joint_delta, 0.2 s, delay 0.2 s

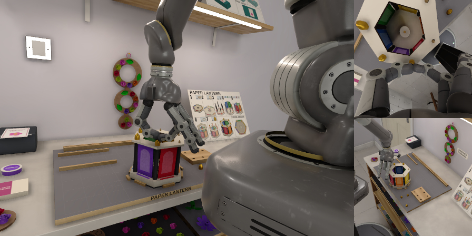R joints -32 10 -38 136 -3 45 136, 406 -30 161, -4 -1 -100, -95 -32 4, 0, tips 0 -9 154, 30 115 165, 0 9 158, -30 113 166. Torso joints 768. Base. Camera 38 386 351, 58 -78 -21, -78 -61 10

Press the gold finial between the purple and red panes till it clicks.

R500502499498499505499500t500500503i500505497m500494499r500502499 T499 B500500500
